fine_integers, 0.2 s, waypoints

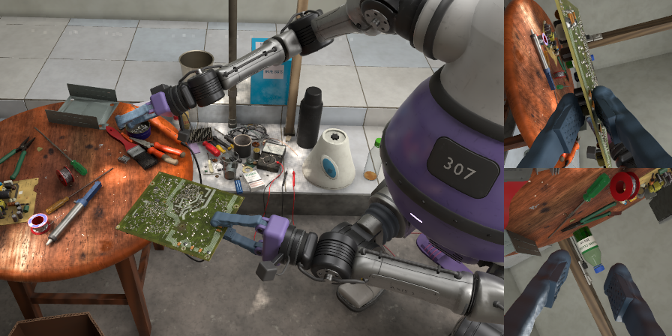R 415 -674 120, 68 -60 -43, 70 35 62, 32. L 495 -261 163, 43 -90 -1, 2 0 100, 9. Camera 867 162 835, -53 -50 -69, -71 71 3
41485,-67387,12003,13635,14859,253,3247,49515,-26118,16284,15458,3609,3320,936

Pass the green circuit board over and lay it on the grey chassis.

41974,-72414,11325,14066,14966,-1724,3247,49514,-26119,16348,15412,3595,3327,0
